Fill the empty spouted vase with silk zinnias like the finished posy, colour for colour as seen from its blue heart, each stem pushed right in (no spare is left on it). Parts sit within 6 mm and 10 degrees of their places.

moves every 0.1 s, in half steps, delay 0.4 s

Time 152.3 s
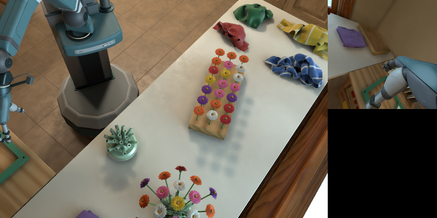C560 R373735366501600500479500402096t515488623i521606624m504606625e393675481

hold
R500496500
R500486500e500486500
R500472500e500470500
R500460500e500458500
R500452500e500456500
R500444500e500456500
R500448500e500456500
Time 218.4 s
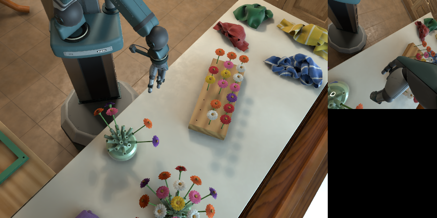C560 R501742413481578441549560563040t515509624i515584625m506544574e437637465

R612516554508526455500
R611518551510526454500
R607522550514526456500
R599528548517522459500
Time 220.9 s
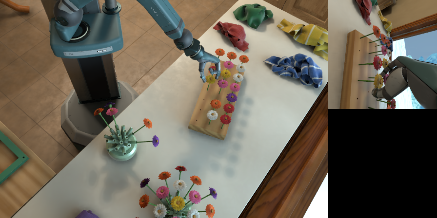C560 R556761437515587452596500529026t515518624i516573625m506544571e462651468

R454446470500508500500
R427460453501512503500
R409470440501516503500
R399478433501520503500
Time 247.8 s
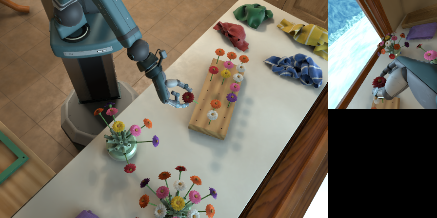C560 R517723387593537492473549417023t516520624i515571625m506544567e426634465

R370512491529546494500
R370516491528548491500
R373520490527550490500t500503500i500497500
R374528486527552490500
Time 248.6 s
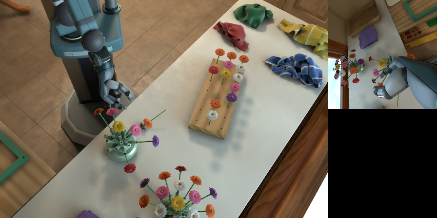C560 R464727383578537449445579472015t516524623i516566625m507544567e409630481

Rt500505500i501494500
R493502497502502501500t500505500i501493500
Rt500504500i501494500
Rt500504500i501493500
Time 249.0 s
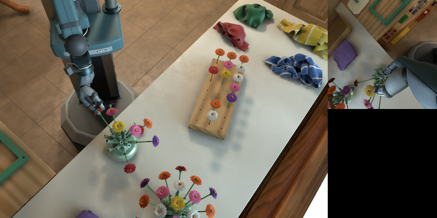C560 R441735381559542431448585507012t515527624i515564626m507543574e409630479

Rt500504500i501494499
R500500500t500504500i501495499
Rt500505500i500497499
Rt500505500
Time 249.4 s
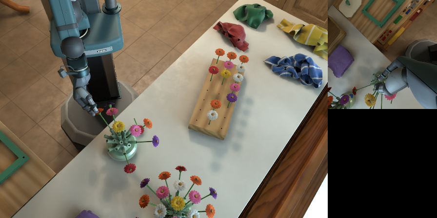C560 R440736380558543431448585509003t515532624i516556626m507544574e409630479

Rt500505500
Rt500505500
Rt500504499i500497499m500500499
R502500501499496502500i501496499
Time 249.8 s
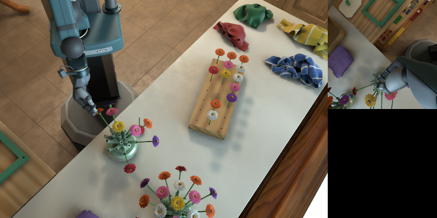C560 R440736380558543431448585509000t515537624i517551625m507544574e409630478

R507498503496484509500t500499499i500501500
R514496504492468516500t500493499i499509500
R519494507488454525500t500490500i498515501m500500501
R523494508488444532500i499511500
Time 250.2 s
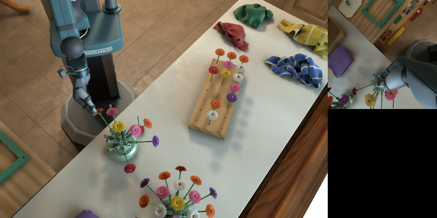C560 R440736380558543431447585509000t515540625i517552625m507544574e409630478

R526494510486438535500
R529494509484436534500
R531494510482436534500
R530494512481438535500
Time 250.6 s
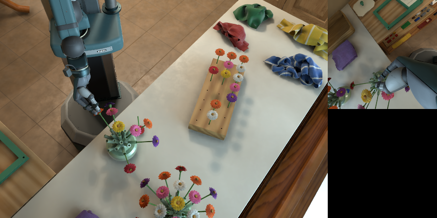C560 R443735382568548444436576489005t515533624i515562626m507544574e409630479

R530496512481438535500
R532498512481438535500
R534500513480438535500
R533500515480438535500
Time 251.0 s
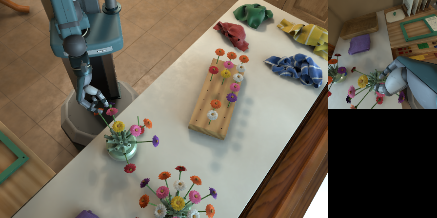C560 R449735385573562471433555450009t515530625i516564625m507544575e409630480

R533502515480438535500
R534506513478438534500
R534508513478438534500
R535510514478438534500
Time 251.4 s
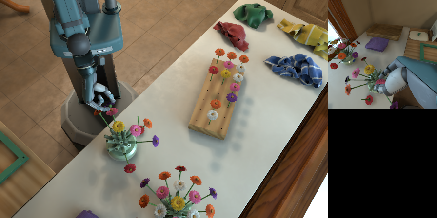C560 R455735388563577493453530417009t515529625i516564625m507544575e409630480

R535514514478440534500
R535516514476440533500
R535518514475440535500
R535520514475438535500
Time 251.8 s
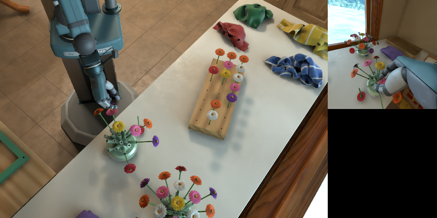C560 R461737391541591503491508401009t515529625i516564625m507544575e410630478

R535522514473440534500
R534524513471440533500
R533526515471440533500
R533528515471442533500
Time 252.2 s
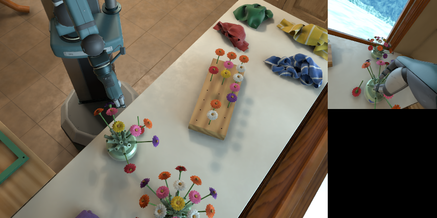C560 R467740393516599499534493406009t515529625i516564625m507544575e413630474

R534530513471442533500
R532532512470442532500
R528534511468444531500
R523536506471450529500
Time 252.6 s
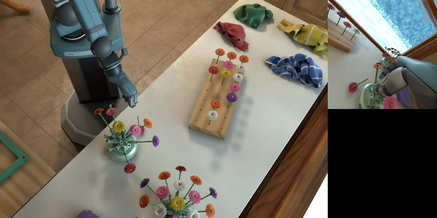C560 R472746395495598481573490432009t515529625i516564625m507544575e417631470

R516538499479464521500
R510534493485480513500
R504520495493492506500
hold
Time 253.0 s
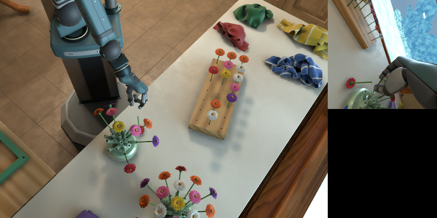C560 R478752396486588455595499469009t515529625i516564625m507544575e424634465

R499498502500500500500
hold
R499504497
R499520488500502500500
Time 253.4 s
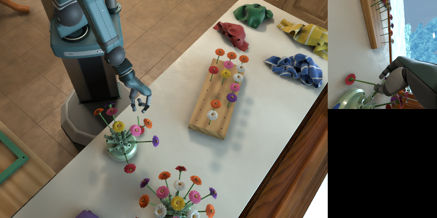C560 R480758395485583446598506482009t515529625i516564625m507544575e428636460

R497530483500504500500
R498530481500504500500
R496522485500504500500
R497514492
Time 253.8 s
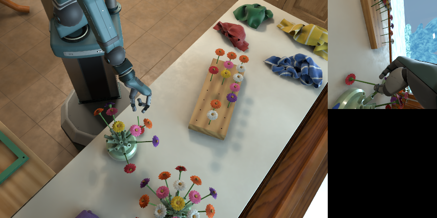C560 R480758395485583446598506482009t515529625i516564625m507544575e429636459

R497506497
hold
hold
R500500500t500503500i500498500
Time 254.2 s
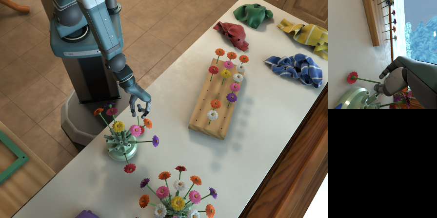C560 R479764391484583446598506479009t515529625i516564625m507544575e432639454

Rt500506500i500495500
Ri500495500
Rt500505500i500495500
Rt500505500i501495500
Rt500505500i501495500
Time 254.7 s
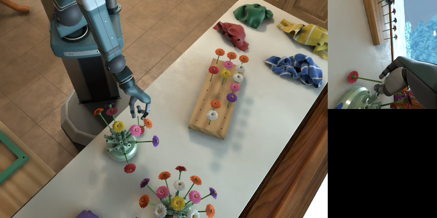C560 R479764391484583446598506479008t515531625i516563626m507544575e432639454

Rt500505500i501494500
Rt500505500i501494500
Rt500504498i500496498m500500499
Rt501508497i501493497m500500497
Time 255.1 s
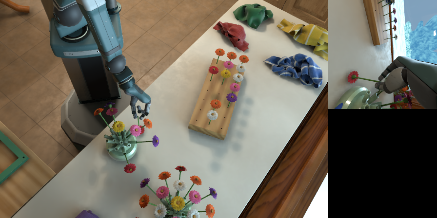C560 R479764391484583446598506479000t515537625i516557626m507544575e432639454

Rt501509496i501493497
R507488508500498500500t501507498i500499499m500500497
R517472521500494500500i500500499m500500497
R521464530500492500500i500501499m500500497
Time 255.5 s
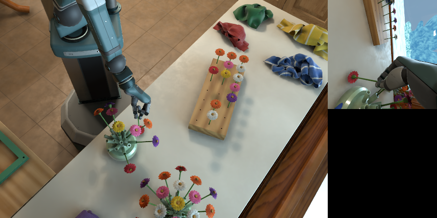C560 R479764391484583446598506479000t515538625i516553626m507544574e432639454

R522464528500492500500i500500499m500500497
R518474519500494500500i500500499m500500497
hold
hold
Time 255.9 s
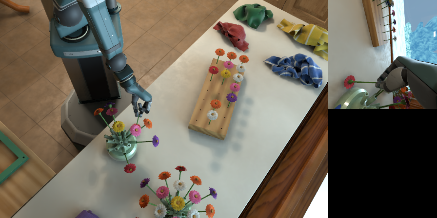C560 R481761394485583446598506482000t515538625i517551625m507544570e430637458

hold
R503498503508510493500
R502498505516520485500
R502498505522528481500
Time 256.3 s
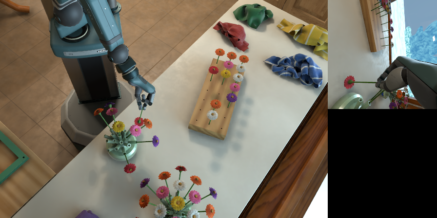C560 R484757397487583445599506486000t515538625i517551625m507544567e428635462

R502500505524532480500
R501500507525534479500
R499500506525536479500
R499500506525536479500
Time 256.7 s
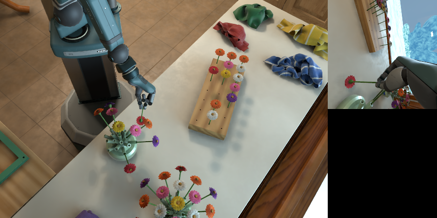C560 R484757398488587453597501476000t515538625i517551625m507544567e428635462

R499500506523536478500
R499502506523536478500
R498502508523536478500
R498504508525536479500t502507498i500500499
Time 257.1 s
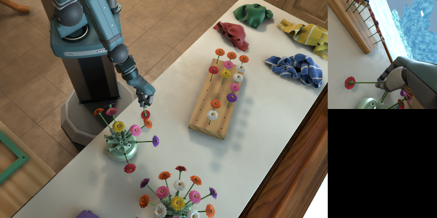C560 R484757400493596473587493452000t515538625i517551625m507544567e427635462

R499504506524536480500
R499504506523536480500
R498508508523536480500
R498516508522534481500
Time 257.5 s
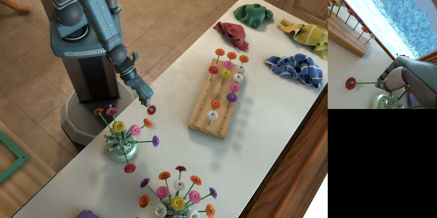C560 R485757402504599490570490429000t515538625i517551625m507544567e427635462

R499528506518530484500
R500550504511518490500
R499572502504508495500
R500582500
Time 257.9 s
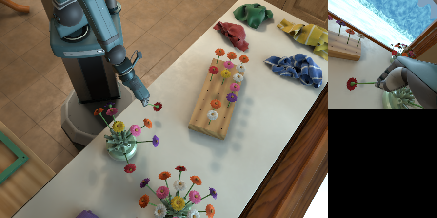C560 R485759405518598505548496412000t515538625i517551625m507544567e428635461

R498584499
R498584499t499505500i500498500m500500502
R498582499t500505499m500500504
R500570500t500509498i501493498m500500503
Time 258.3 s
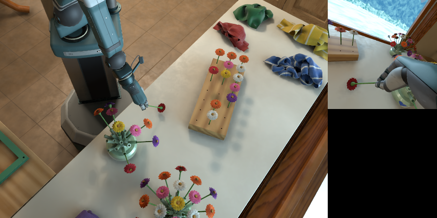C560 R486771405525596510537500407000t515540624i517550625m507544567e436642451

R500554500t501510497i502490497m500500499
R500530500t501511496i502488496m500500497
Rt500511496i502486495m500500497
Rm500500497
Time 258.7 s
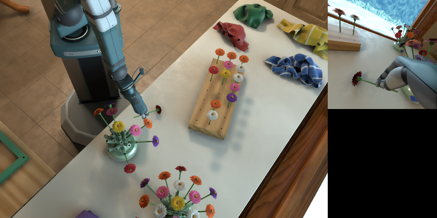C560 R486788405525596510537500407000t515541625i516552626m507544569e447654439

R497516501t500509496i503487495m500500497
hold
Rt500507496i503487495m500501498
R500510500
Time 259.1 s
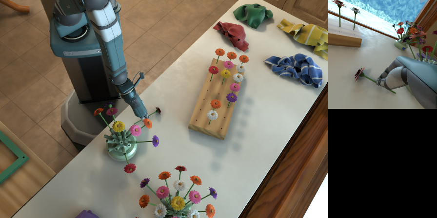C560 R486792405526596509537499407000t516545624i516554626m507544567e448656438

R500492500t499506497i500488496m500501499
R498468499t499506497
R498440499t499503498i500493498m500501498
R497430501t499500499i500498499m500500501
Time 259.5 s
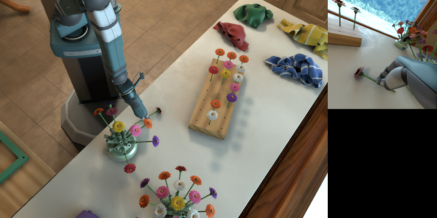C560 R486792405526596509537499407000t517545623i519554626m507544564e448656438

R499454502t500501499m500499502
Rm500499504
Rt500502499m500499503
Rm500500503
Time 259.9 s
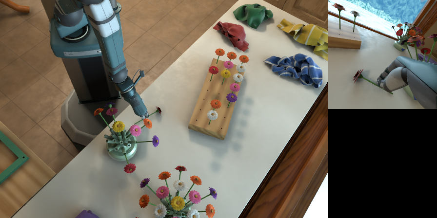C560 R485784405525596509537499407000t515542623i518552626m507545562e442648444

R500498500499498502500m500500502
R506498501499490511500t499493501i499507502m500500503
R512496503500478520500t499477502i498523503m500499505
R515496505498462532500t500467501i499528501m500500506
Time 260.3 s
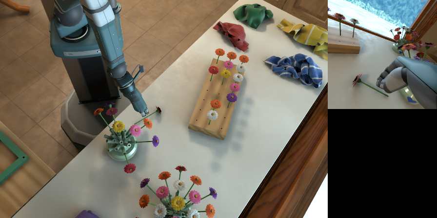C560 R485780405525596509537499407000t515541623i517553626m507544566e441646446

R519498507499450539500i499525499
R521498507500444542500i500516497
R523498508503440541500i499507498
R522498510504438539500t500499500
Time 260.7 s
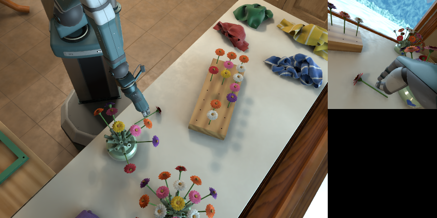C560 R486780406514598511547503412012t514528624i516566629m507543571e441645448

R522498510506438536500
R519498511506436534500i500499499
R519500511507436532500t500501500
R518500513510436531500
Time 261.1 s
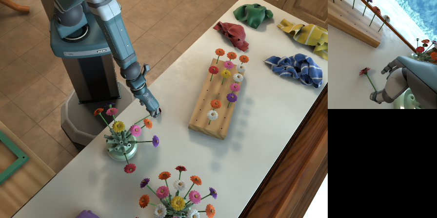C560 R489779407479597511576523438042t515508624i515586626m507544574e444646449

R518500513511436529500
R516500512514434526500
R515500511517434525500
R515500511518434524500
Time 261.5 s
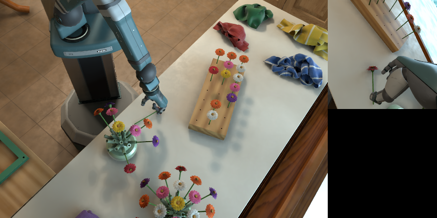C560 R492779409454589499587545479041t515508624i515585625m507544574e450650448

R513500510520434523500
R513498510524434520500
R514498509527436519500
R514498509527436517500
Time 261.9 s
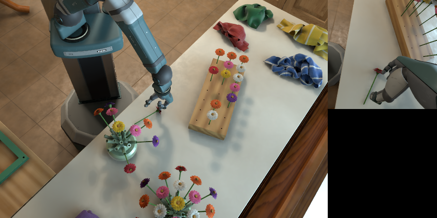C560 R495778411442579482575561525041t515508624i515585625m507544574e457657447

R511498510530438516500
R511498510534438516500
R512498508537440515500
R513498506540442514500
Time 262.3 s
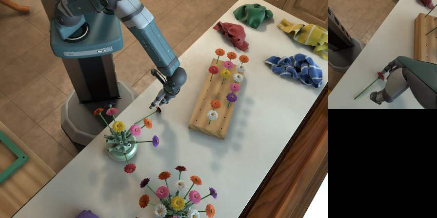C560 R498778412443575467543562566041t515508624i515585625m507544574e464664446

R514498504542444513500
R514498504547446513500
R514500502550450512500
R513504500552454511500
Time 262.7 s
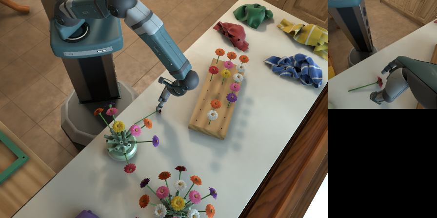C560 R501777414451579463502544590041t515508624i515585625m507544574e470673444

R512508499550460510500
R505516498540474510500
R499522497526484505500
R496516498513494501500
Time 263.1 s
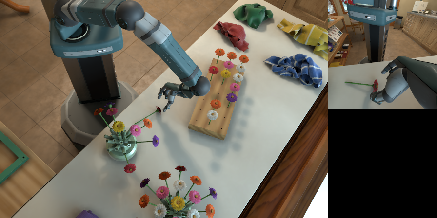C560 R504777415456586474463509592041t515508624i515585625m507544574e476687442

R497506501504498502500
hold
hold
R490522498498502499500t500506500i500495500
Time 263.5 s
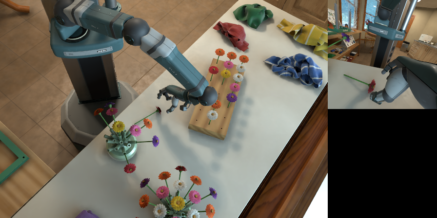C560 R505781415455589489447484583041t515508624i515585625m507544574e479699440

R480542495498504499500
R477546494500504500500i500495500
R482536496t500504500i500495500
R489520499i500495500
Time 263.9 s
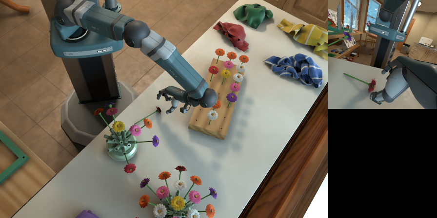C560 R505781415455589490447483583041t515509624i515585625m507544574e479700439

Rt500503500i500495500
Rt500503500i500495500
Rt500504500i500495500
R498500499500500500500t501500500i500499500
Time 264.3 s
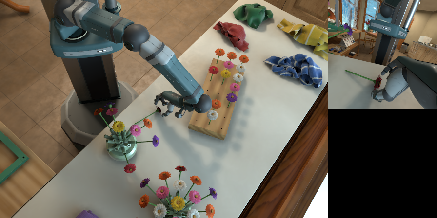C560 R500790414454589491450483585031t515515624i515578625m507544574e478703438

R498498499t501504500i501496499m500499499
R500488500m500500497
R500474500t500506500i500495500
R500452500i500496500m500500497
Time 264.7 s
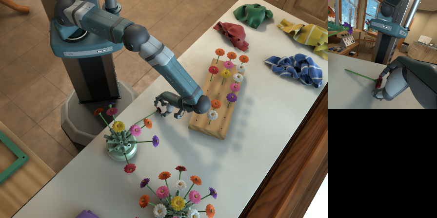C560 R500790414455589491450483585027t515517624i515574625m507544574e478703438

R498438499m500500497
R500454500t500506499i501494499m500500497
R500482500m500500497
hold
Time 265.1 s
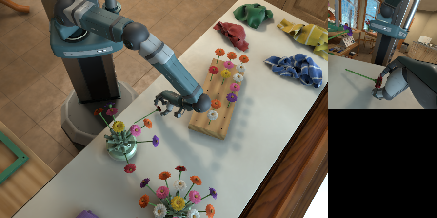C560 R500785414455589491450483585026t515518624i515573626m507544571e477698438

hold
R491490500491502487500
R487480500480502471500
R478464499470504455500
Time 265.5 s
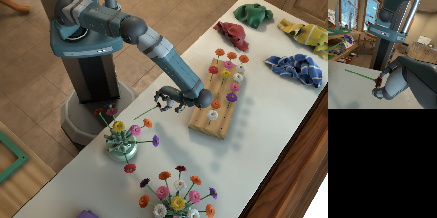C560 R500779414455589491450483585024t515519624i516572625m507544567e476694439

R475458497462506445500
R473454496457506440500
R472456498458506439500
R471460496458506439500
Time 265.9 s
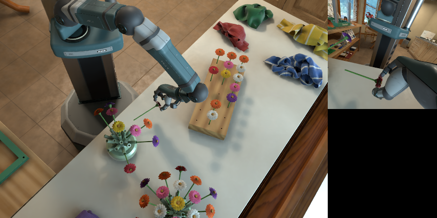C560 R499776413471594480450504586024t515519624i516572625m507544567e470676442

R471462496457506440500
R472464494457506440500
R475470493458508443500
R479478493466506455500
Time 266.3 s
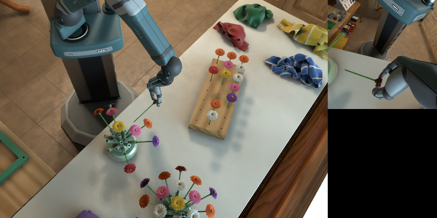C560 R495766412511586451466550580024t515519624i516572625m507544567e449647454

R485484493477504469500
R494492495488502483500
hold
hold
